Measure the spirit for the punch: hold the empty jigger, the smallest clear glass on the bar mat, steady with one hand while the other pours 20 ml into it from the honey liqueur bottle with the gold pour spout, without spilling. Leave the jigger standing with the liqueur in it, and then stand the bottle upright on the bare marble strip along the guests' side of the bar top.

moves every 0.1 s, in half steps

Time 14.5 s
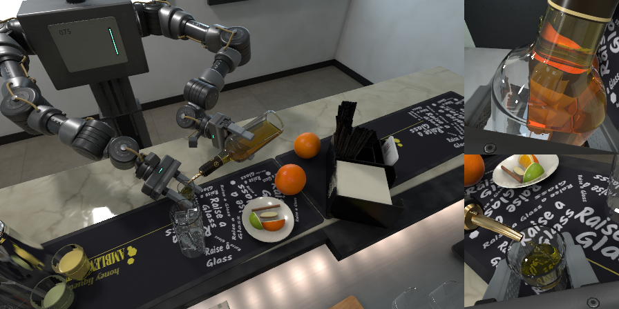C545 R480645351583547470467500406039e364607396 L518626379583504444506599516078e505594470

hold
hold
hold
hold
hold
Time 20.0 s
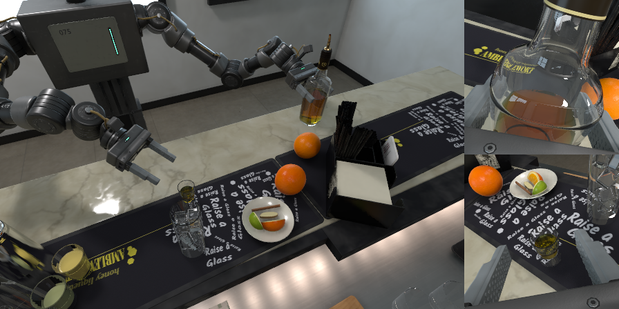C545 R462624357583547470467500406069e343600383 L579624440555527421418501443089e503647521

hold
hold
hold
L500502500
hold
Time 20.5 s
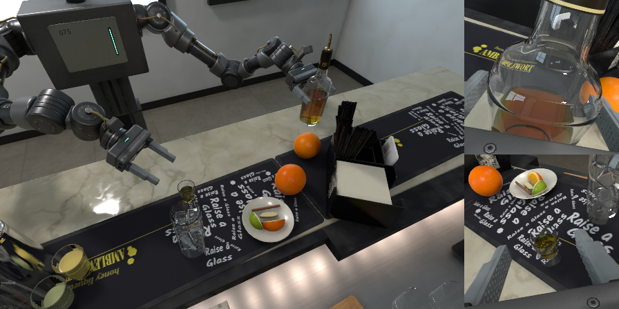C545 R462624357583547470467500406069e343600383 L578624440554528421418500443110e503648521

hold
L491498511
L483496524
L470490546e492512529
L455486560
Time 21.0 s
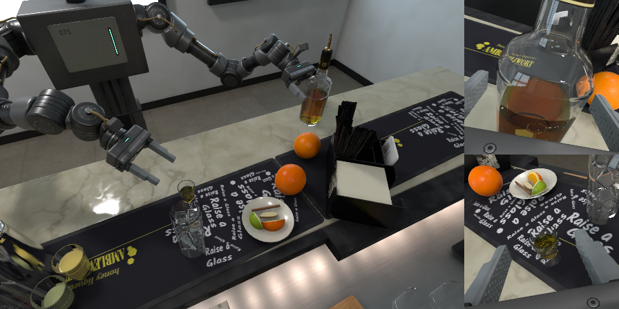C545 R462625357583547470467500406069e343600383 L576624444554528421418500443110e502649524

L440484566500498502500e490508566
L425484560502498504500e496492597
L414484535504496503500e508470608
L405490502507496505500e520452590
L404494462509496509500e540426557
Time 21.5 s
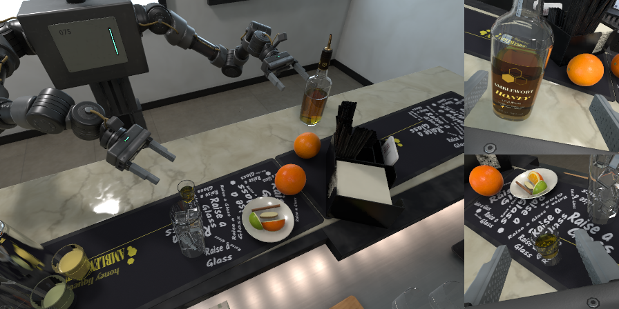C545 R462624357583547470467500406069e343600383 L556620455556531424420500440110e502646544

L411498433509494511500e556408511
L428500413511494511500e564404463
L443504405511492509500e560416422
L459504400511492509500e551422397
R500500500 L469506399509492509500e537432384
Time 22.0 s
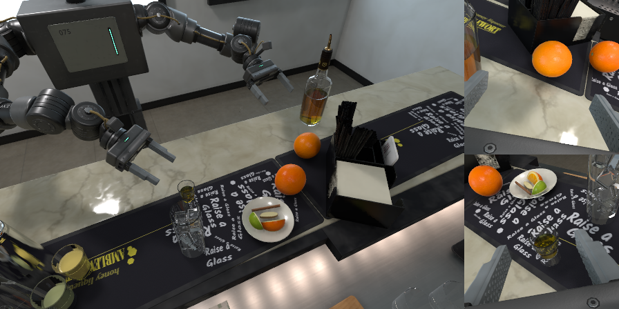C545 R462624357583547470467500406069e343600383 L542621436558541430423499436110e515626534

L478506396509494509500e520442376
L481510387511494511500e511450367
L485512381511492511500e501450367
L486516377511492511500e491446372
L488518377511492509500e483446381
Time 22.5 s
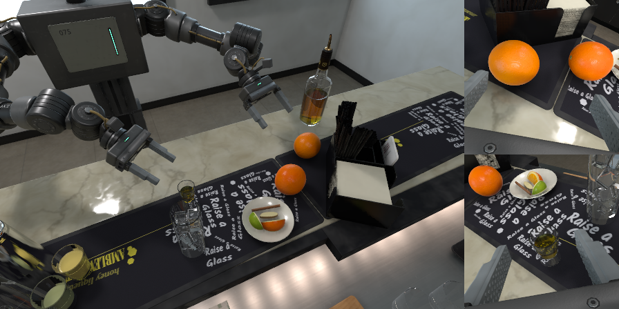C545 R462624357583547470467500406069e343600383 L538624406559553439428499430110e517613504

L490518378511492509500e473452383
L491518380511492509500e461464382
L491518382509492511500
L490518392509492509500
L492514410507494507500
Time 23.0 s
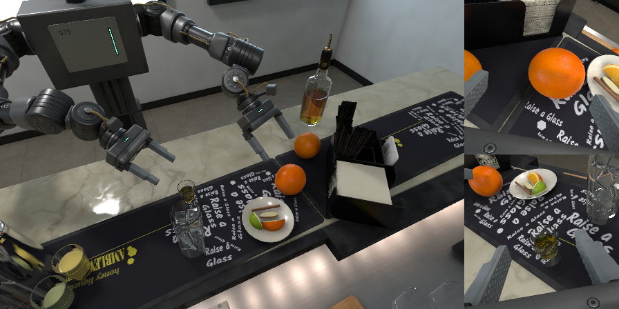C545 R462624357583547470467500406069e343600383 L537628379559562448434500425110e508604477

L494512436505496505500
L495508462502498504500
L496504484
L497502494
hold
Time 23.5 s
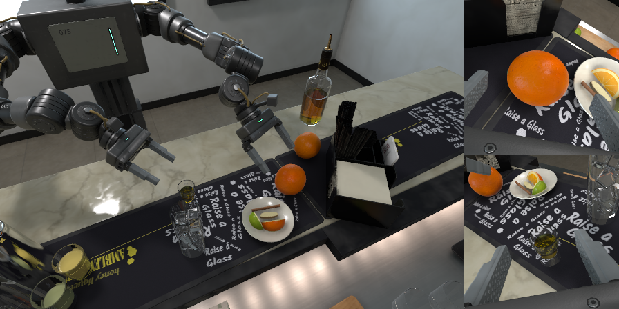C545 R462624357583547470467500406069e343600383 L536629372558564450435500424110e502601468

hold
hold
hold
L500500502
L502500502
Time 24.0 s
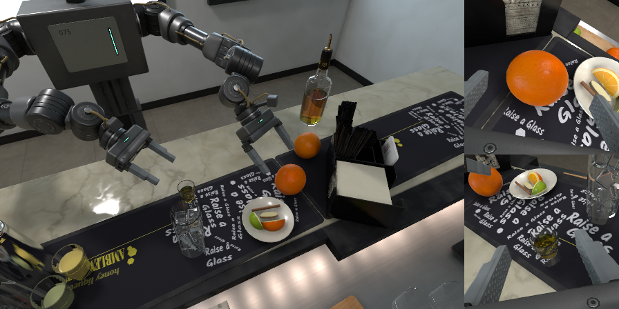C545 R462624357583547470467500406069e343600383 L536629372558564450435500424110e503602468

hold
hold
L500500500
hold
hold
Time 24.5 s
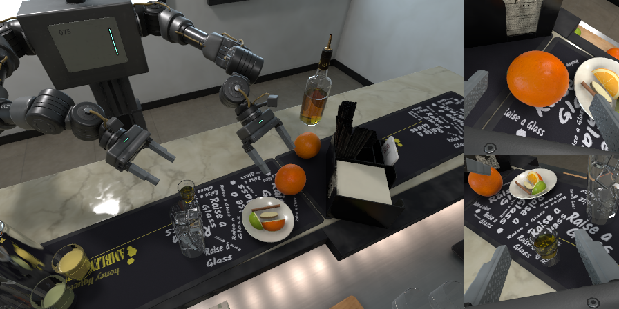C545 R462624357583547470467500406069e343600383 L536629372558564450435500424110e503602468

L500500498500500500460
L497500494500498500460
L496498486500498498460
L495498478500498498460
L494496471498498496460
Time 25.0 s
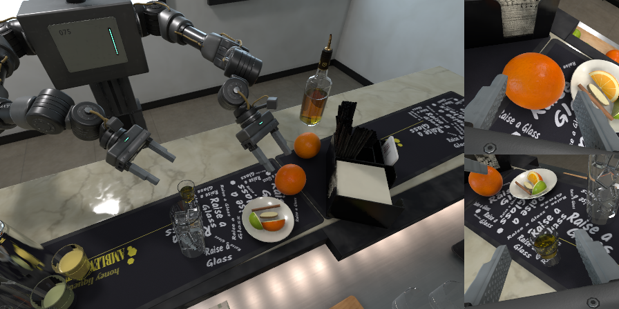C545 R462624357583547470467500406069e343600383 L536629370559564450436500424072e501601466

L492496467498496496460
L492496467498496496460
L492496467498496496460
L494498469498496496472
L492500467498496496500
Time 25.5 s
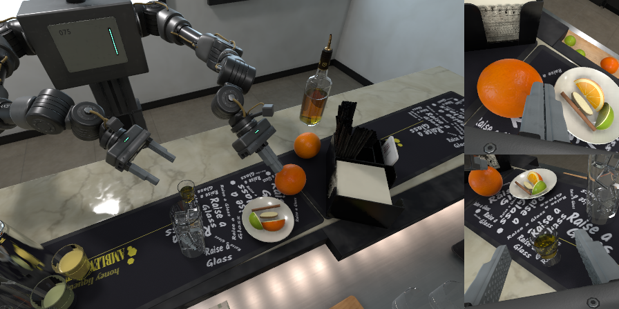C545 R462624357583547470467500406069e343600383 L534629361563561451438500421000e496599460

L496506468498496496500
L496512466498496496500
L500524470498496496500
L502532471498496496500
L505540479498496498500
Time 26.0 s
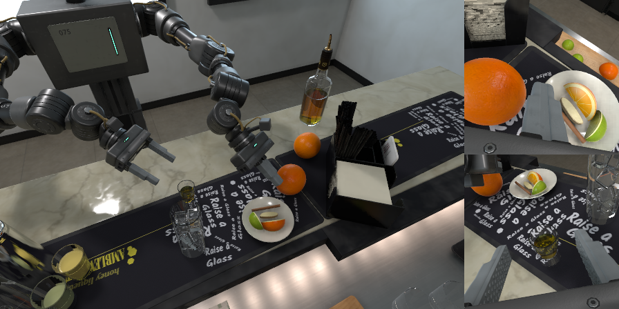C545 R462624357583547470467500406069e343600383 L534634353566558453441501419000e489599454

L506540485498498498500
L505538493498498498500
L504532499
L502522502
L502514502
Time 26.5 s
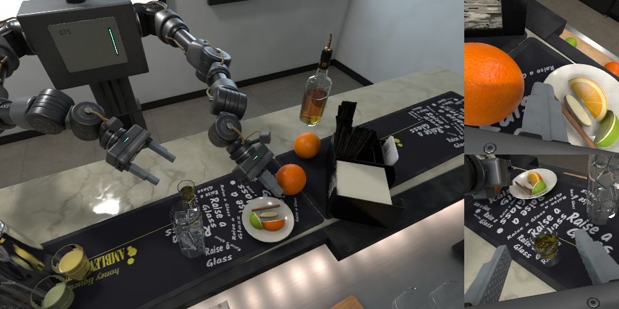C545 R462624357583547470467500406069e343600383 L535641352567557453442500418000e487602452

hold
hold
hold
hold
hold
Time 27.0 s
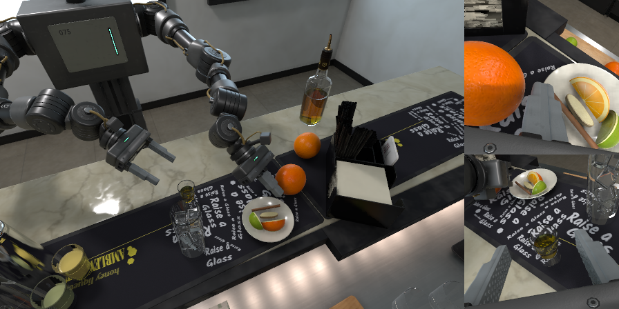C545 R462624357583547470467500406069e343600383 L535642352567557453442500418000e487603452

L503498506
L507496511
L512488519
L517478522
L522470527500502500500
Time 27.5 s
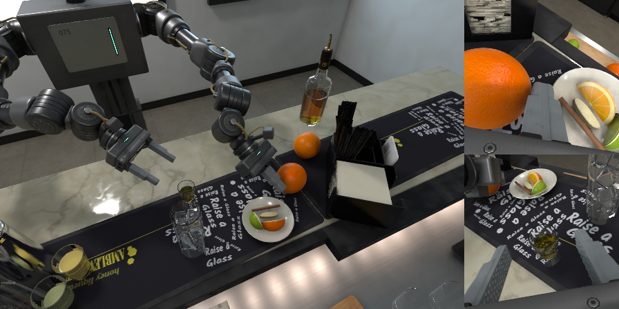C545 R462624357583547470467500406069e343600383 L538639355567557453442500419000e490603455

L524466531
L526468533
L527470535
L529474537
L529478537
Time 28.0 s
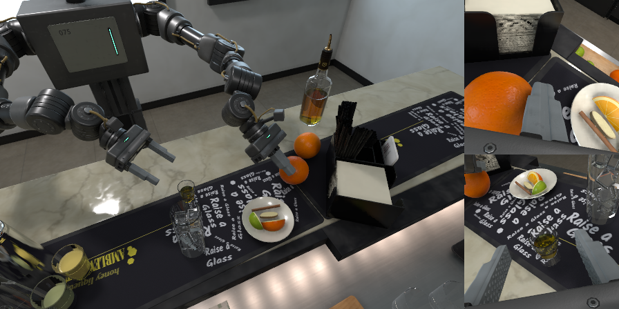C545 R462624357583547470467500406069e343600383 L544632363566557452441500419000e498600462

L531482538
L531486540
L529488537
L527492535
L526496531
